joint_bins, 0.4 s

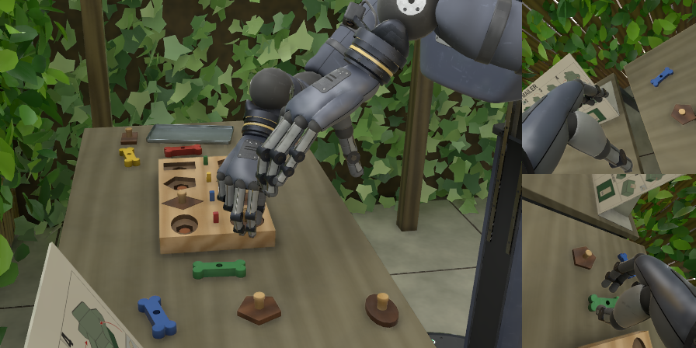R joints 42 5 -49 87 30 -71 6, 561 81 89, 5 2 -100, 69 72 5, 28, tips 15 26 124, 23 68 125, 6 68 125, -10 40 66, -22 39 59. L joints 80 64 -69 104 68 -72 36, 581 310 271, 0 0 -100, -100 9 0, 96, tips 15 12 123, 21 -106 124, 4 -106 125, -13 -107 122, -28 -104 102. Torso joints 721. Base. Camera 933 959 594, -37 -84 -40, -92 40 1

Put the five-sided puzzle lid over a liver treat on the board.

164 93 93 59 137 161 148 74 128 128 128 128 128 128 128 128 128 128 128 128 128 128 128 128 128 128 128 128 128 128 255 128 128 128 128 128 128 128 128 128 128 128 128 128 128 128 128 128 128 128
